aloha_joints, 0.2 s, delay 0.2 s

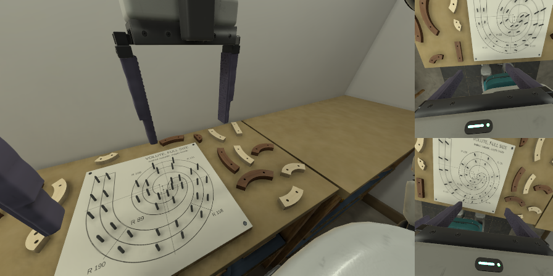R joints 151 30 -111 96 -38 99 -120, 350 -131 272, 0 0 -100, 0 -100 0, 128. L joints 151 35 -102 109 -35 97 -107, 280 122 256, 0 0 -100, 0 -100 0, 128. Torso joints 285. Base. Head -30 34. Camera 147 -45 392, 71 -42 -57, -50 -86 0
[2.636, 0.605, -1.776, 1.909, -0.616, 1.699, -1.867, 1.00, 2.637, 0.520, -1.942, 1.670, -0.662, 1.722, -2.096, 1.00, 0.285, 0.000, 0.000, 0.000, -0.529, 0.602]

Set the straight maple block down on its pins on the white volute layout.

[2.638, 0.609, -1.775, 1.913, -0.616, 1.699, -1.866, 1.00, 2.637, 0.516, -1.940, 1.670, -0.660, 1.722, -2.093, 1.00, 0.285, 0.010, 0.000, -0.058, -0.529, 0.601]
